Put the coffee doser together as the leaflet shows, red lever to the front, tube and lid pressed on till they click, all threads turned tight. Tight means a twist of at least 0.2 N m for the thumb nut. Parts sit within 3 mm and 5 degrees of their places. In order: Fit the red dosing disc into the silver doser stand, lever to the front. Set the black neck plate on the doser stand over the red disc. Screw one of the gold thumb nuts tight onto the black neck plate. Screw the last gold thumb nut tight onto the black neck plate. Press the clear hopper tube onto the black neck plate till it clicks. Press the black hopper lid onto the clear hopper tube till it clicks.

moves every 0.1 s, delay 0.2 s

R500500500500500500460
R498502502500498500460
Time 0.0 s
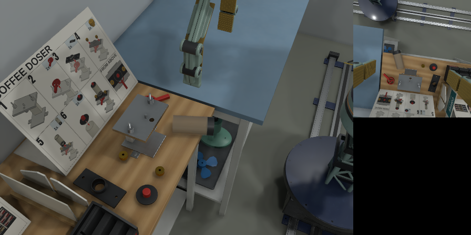C550 R517608384500600500458500409176e612465420

R495505506499494500460
R489510512499488501460
R484514519498481501460
R480516525498475502460
R475516530497472503460
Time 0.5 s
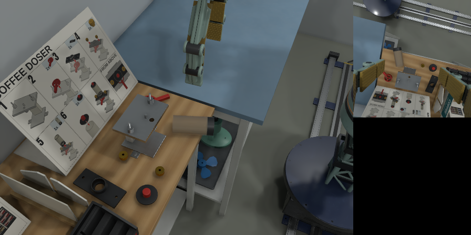C550 R514611387500600499470499405134e610465421

R475515530497471503465
R475518530498471504500
R477526528499472504500
R479532526499474504500
R478538526499475505500
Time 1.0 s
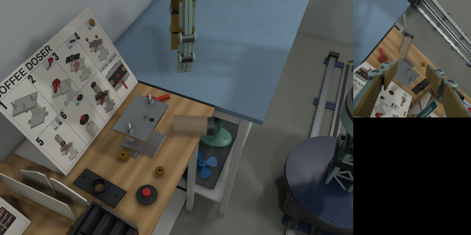C550 R501620403498600493523494403078e600470428

R477539527499473506500
R478535528499473506500
R479529527499475505500
R483520521499480505500
R488514514500486504500
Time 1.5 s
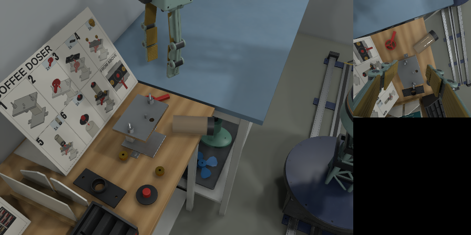C550 R490639417496599488566494425078e585479436

R494507508500492503500
R498503503
hold
hold
hold
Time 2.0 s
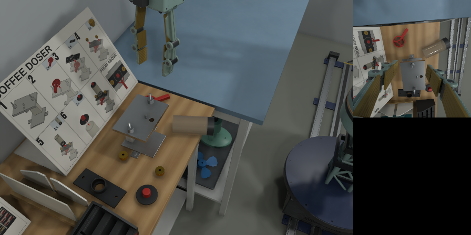C550 R485644423495599486580496440078e579484440

R500496501
R500494502
R499499505500499500500
R497511509500497500500
R493529513500495501500
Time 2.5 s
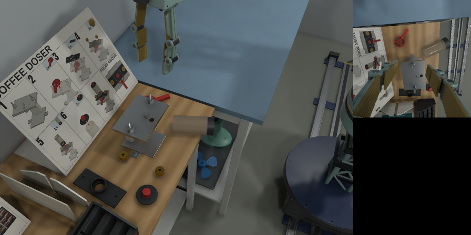C550 R485643423494599486579496439078e580483440

R491543516500494502500
R491552517500493502500
R491554518500493502500
R491553518500494502500
R491553518500494502500
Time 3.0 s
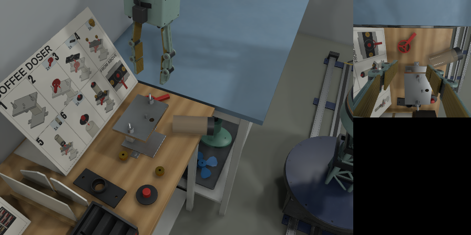C550 R482662431494599485586497448078e570492444

R492552516500494503500
R492548513500495503500
R494538508500497503500
R496528503
R499515500
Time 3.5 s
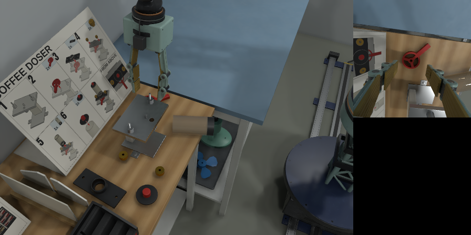C550 R477689439494599484591498458078e554509450

R500507499501500501500
hold
hold
hold
hold
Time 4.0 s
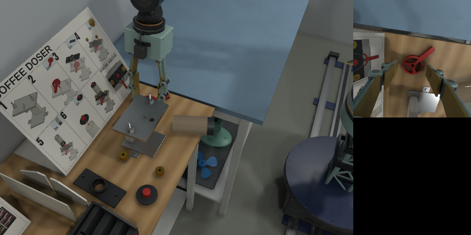C550 R477695439493599484591500458078e550515451

R499503499500499500500
R499507498
R500508498
R500507499
R500504499
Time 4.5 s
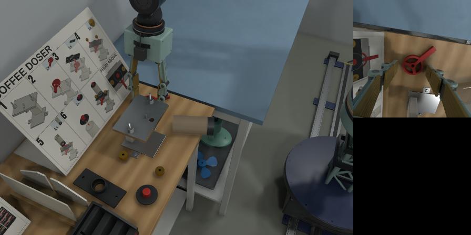C550 R476697438493599484591500459078e549516450

hold
hold
R500499501500500500468
hold
R500500500
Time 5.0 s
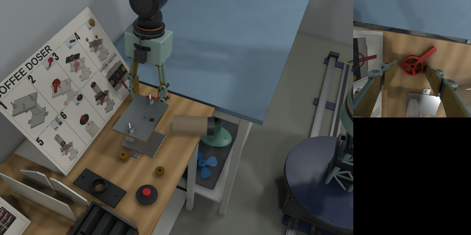C550 R477698438493599484591500459078e548517450

hold
hold
hold
hold
hold
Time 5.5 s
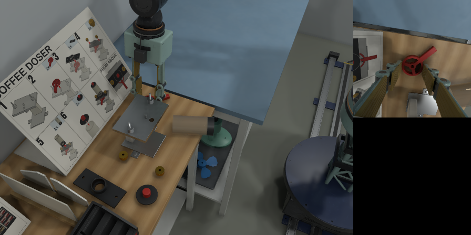C550 R477698438493599484591500459056e549517450

R500496501
R501489502
R502476504500503500500
R503464505500507500500
R503453507501511499500
R503449507501513498500
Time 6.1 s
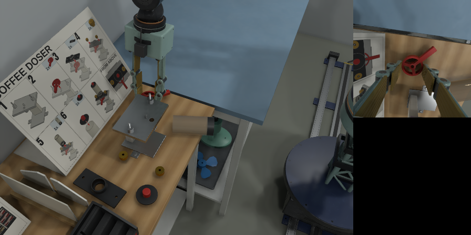C550 R477691439492598484590501456056e551513450

R503450502501514498500
R503454493500515498500
R501463477501516499500
R500470462501516499500
R499475452501516499500
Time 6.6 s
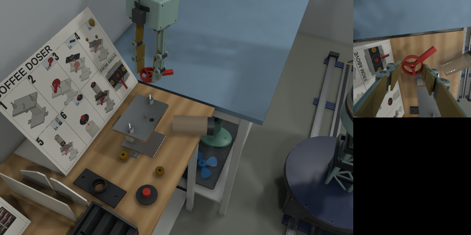C550 R479666439489599487576500435056e566496450

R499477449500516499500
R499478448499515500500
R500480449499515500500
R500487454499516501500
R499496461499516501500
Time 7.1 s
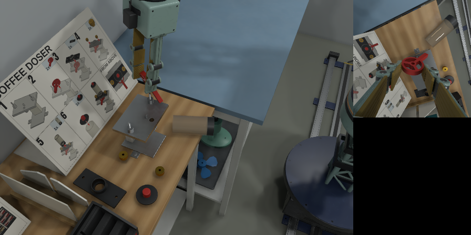C550 R478653414487599492553501415055e574489434

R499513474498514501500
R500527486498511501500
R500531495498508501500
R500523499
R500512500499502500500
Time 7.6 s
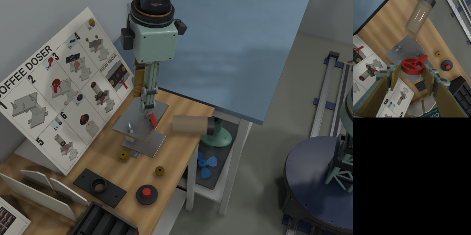C550 R478658399484599496530501405055e574491422

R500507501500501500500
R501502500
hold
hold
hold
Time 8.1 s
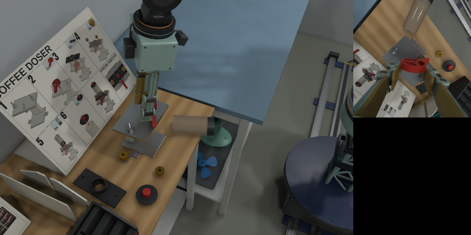C550 R478663399483599495527500404054e571494421

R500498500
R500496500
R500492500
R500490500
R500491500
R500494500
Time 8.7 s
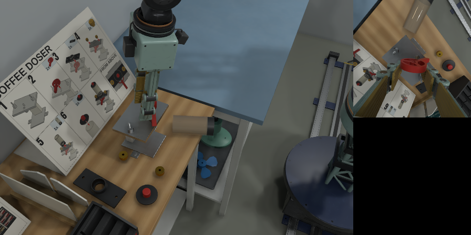C550 R478661399483598495527500404054e572493421

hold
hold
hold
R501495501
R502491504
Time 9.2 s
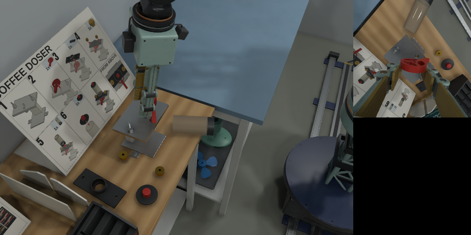C550 R478658399484599495527500404054e573491422

R503487513501498498500
R504488525503497495500
R506492540504495493500
R506497551505494491500
R505501556506494490500
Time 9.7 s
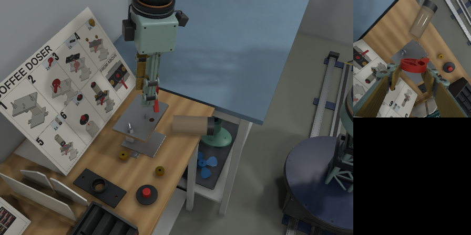C550 R480653406487599497531501405054e575489424

R505502557507494489500
R505506554508494489500
R505512548507493490500
R503527533507493490500
R502541519507493490500
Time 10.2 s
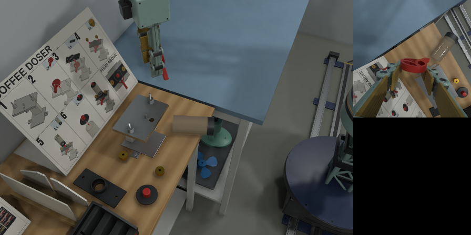C550 R483654434504600505542503409054e570492437

R500552507507493489500
R500556502507493490500
R500556500505494491500
R501552500504495493500
R500539500502496496500
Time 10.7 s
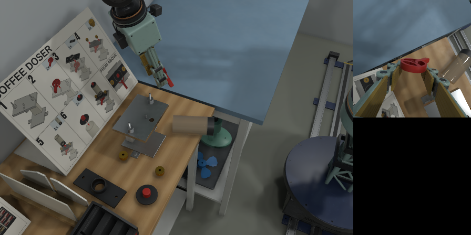C550 R484677442523596516554501416054e552512437

R500527499501498498500
R501513499
R500506500500499501500
hold
R500501500
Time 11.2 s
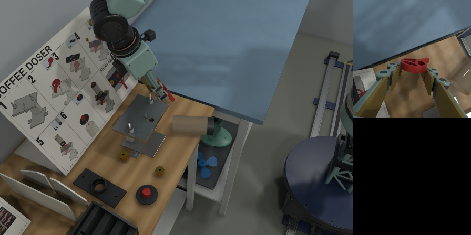C550 R484693442529594520557500418054e542529433

hold
hold
R500502500
R500504500
R500506500500500501500
R499507499499500502500
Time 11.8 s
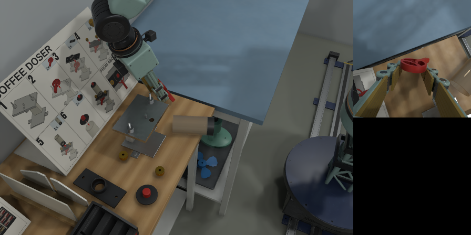C550 R484693442528594520558500419054e542529433

R497506498497500504500
R495504496495500507500
R494503496494500509500
R494503496493500509500
R494502496493501509500
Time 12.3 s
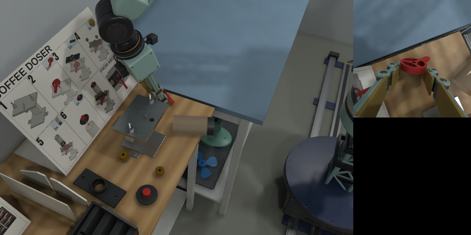C550 R483696441524596517558500419054e542528434

R494502496493501509500
R494503496493500510500
R494503496493500509500
R496502496494500507460
R497501498496500505460
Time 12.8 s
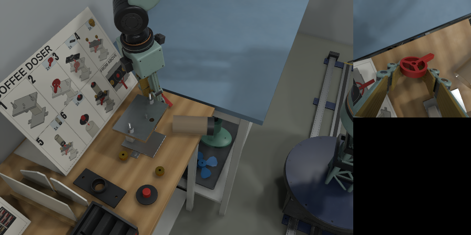C550 R479698439508599506558500418042e546521438

R499501500498500502460
R500500500499500501460
hold
hold
R500496500500500500533
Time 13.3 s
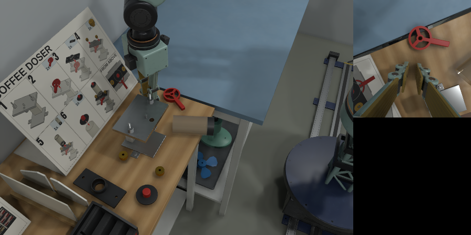C550 R478699438501600501558500418011e547519441

R501491500500499500500
R504487500500493500500
R508487499500487500500
R512490499500479499500
R515493499500473499500
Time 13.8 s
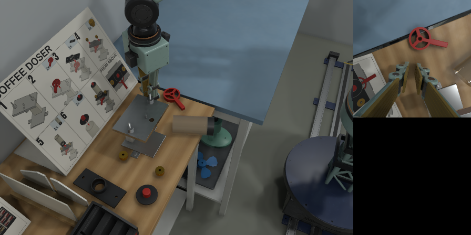C550 R479695438500600501561501421023e549516441

R518497499500470499500
R519498499500469500500
R519497499500468500500
R519496499500469499500
R518497498500469499500
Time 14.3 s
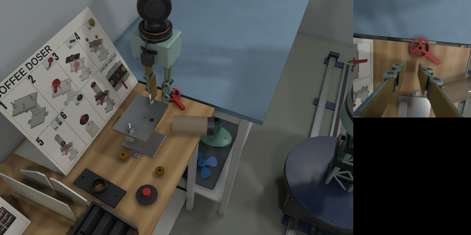C550 R487692437499600501591501459033e554510440

R519498498500468499500
R519498499500468499500
R518498499500469499500
R516501499500472498500
R514504499500477499500
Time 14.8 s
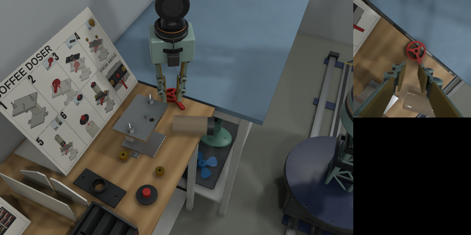C550 R497691436499600500599501517033e558504440

R509510499500485499500
R505512499500492499500
R502510500
R501505500
hold
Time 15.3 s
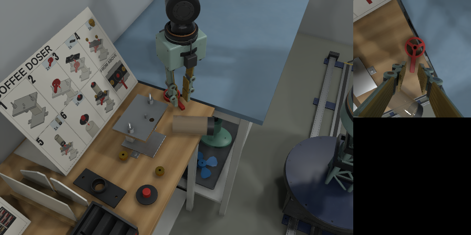C550 R503694436500600500586500551033e558505439

hold
R500500500
hold
R500501500
R500504501500498500500
R501507501500497500500
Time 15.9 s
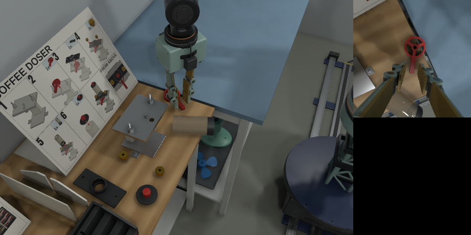C550 R503695436500600500586500551033e557506439

R501509501
R501508500500499500500
hold
hold
hold
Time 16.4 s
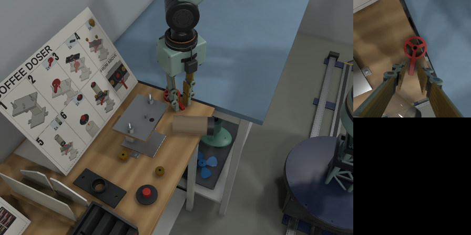C550 R504699436501600500584499554033e555508439

R500501500500500500467
hold
R500500500
hold
hold
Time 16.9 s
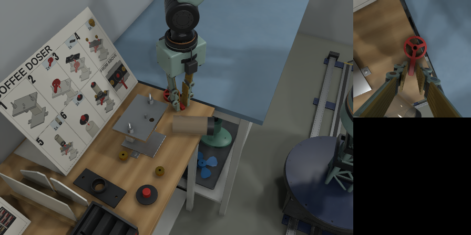C550 R504699436501600500584499554018e555508439

hold
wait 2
R500495500
R500488500
R500475500500497500500
R501466497500495500500
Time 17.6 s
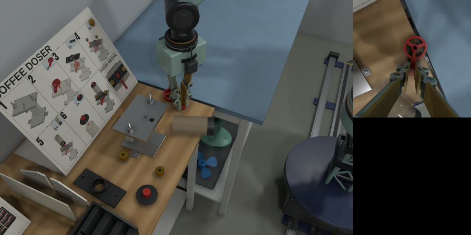C550 R504698436500600500584500554012e555508439

R503463488500492500500
R505469476500489499500
R508482462500488499500
R510492451500488499500
R511498445500488499500
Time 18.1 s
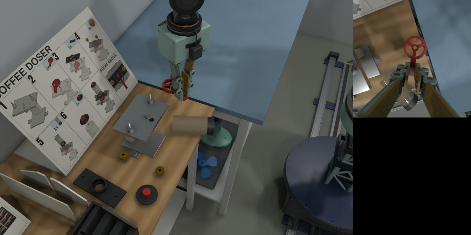C550 R505683431499600500578501563012e565497436

R512498443500488499500
R512498443499488499500
R512500443498488499500
R511504448498488499500
R510511455498488500500
